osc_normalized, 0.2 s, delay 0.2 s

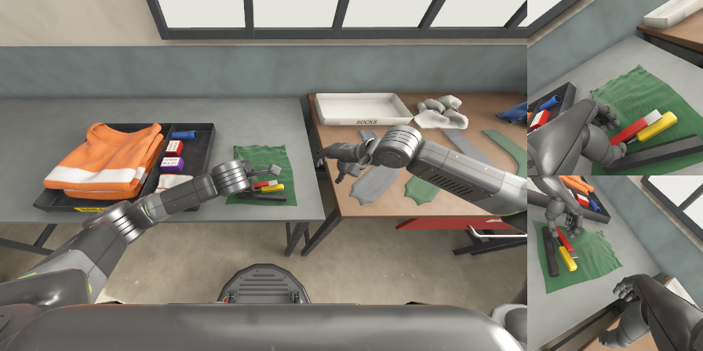R 437 -214 91, 0 1 -100, 82 58 1, 70, tips 15 5 125, 21 89 125, 4 89 125, -12 90 122, -27 88 110. L 424 43 41, 2 -15 -99, -99 -12 0, 30, tips 15 -25 124, 21 -69 125, 4 -70 126, -12 -70 122, -28 -72 109. Base. Head 0 52. Camera 90 -1 561, 58 0 -82, 0 -100 0

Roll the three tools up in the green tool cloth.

[0.000, 0.000, 0.000, 0.000, 0.000, 0.000, -0.45, 0.000, 0.000, 0.000, 0.000, 0.000, 0.000, 0.000, 0.000, 0.000, 0.000, 0.000, 0.000, 0.000, 0.000, 0.000, 0.004, -0.006, -0.018, -0.012, 0.001, 0.000, 0.36, 0.000, 0.000, 0.000, 0.000, 0.000, 0.000, 0.000, 0.000, 0.000, 0.000, 0.000, 0.000, 0.000, 0.000, 0.000, 0.000, 0.000, 0.000, 0.000, 0.000]
